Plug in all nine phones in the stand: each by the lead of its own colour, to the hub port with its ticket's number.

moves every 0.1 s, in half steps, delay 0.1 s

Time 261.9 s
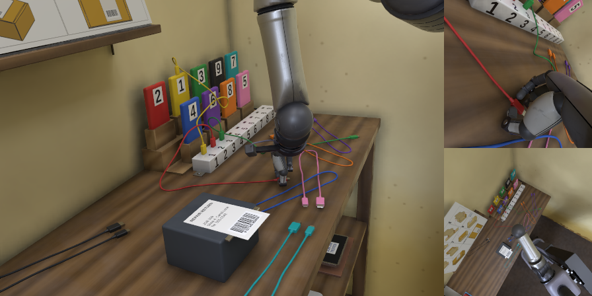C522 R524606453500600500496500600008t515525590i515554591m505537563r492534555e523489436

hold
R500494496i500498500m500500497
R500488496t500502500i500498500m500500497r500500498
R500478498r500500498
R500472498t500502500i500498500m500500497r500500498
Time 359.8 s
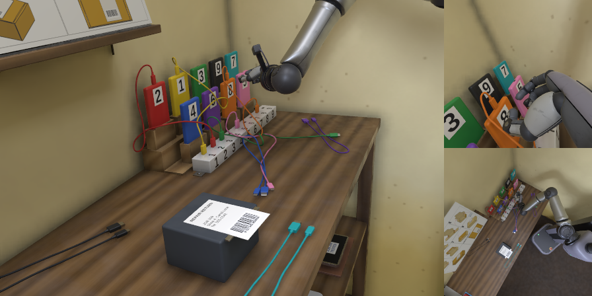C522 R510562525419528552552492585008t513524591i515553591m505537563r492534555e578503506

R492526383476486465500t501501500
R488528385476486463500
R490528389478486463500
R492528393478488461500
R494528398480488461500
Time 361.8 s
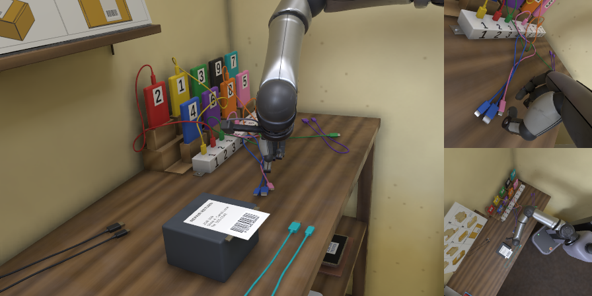C522 R517594440494600502517499599007t514525590i515553591m505537563r492534555e542511474

R510558470497498490500
R505540488
hold
hold
hold
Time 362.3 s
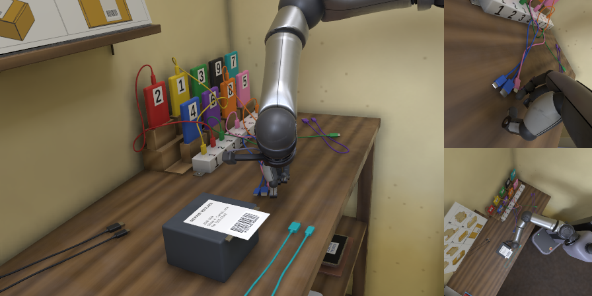C522 R518603434500600501516499599007t514525590i515553591m505537563r492534555e539516465

hold
hold
hold
R502498502
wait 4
R502502498t500504500i500496500
R504506496
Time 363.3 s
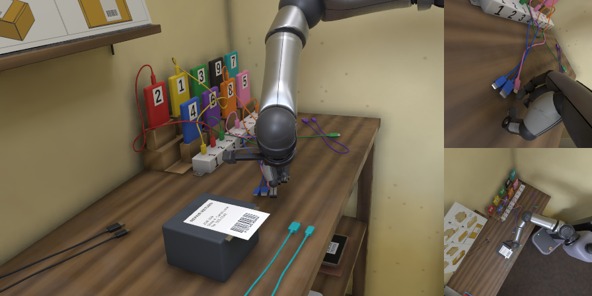C522 R518603435500600500516500599007t514525590i515553591m505537563r492534555e539516466

R504510496i500495500
R502512498t500503500i500495500
R502512498i500495500
R502512500t500502500i500495500
R502510498t500503500i501496500
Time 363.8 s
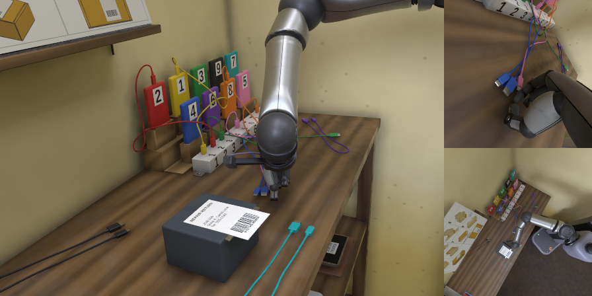C522 R519605434500600500516500599000t514530591i516546592m505537563r492534555e538517465

R498508500t500504500
R492504500t500504500
R488500501t500504500i500499500
R484500505t501501499i500498499m500500499
R483500509t501504497i500495497m500500498r500500498
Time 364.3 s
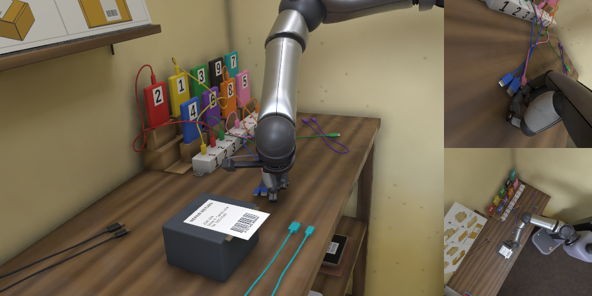C522 R518606434500600501515499599000t514534591i516543592m505537563r492534555e538517464

R487500515t501506496i501493496m500500497
R495500522m500500497r500500497
R503500526m500500497
R510500529t501505497i500495497m500500497r500500498
R519500525t501503499i500497499r500500498
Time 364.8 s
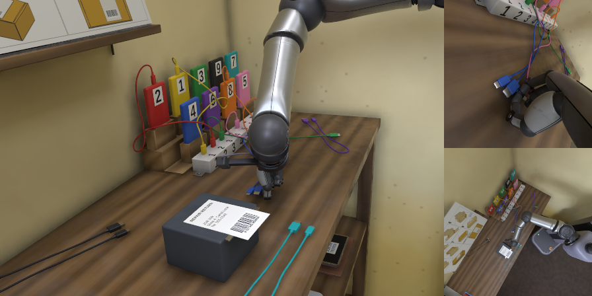C522 R516606438500600500515500599000t514534590i517541591m506537558r492534552e539517465

R525498519m500500497r500500498
R533500514t501504498i500497498r500500498
R538500508t501505498i500496498m500500498r500500498
R542500504m500500498r500501498
R542500502t501506497i501495497
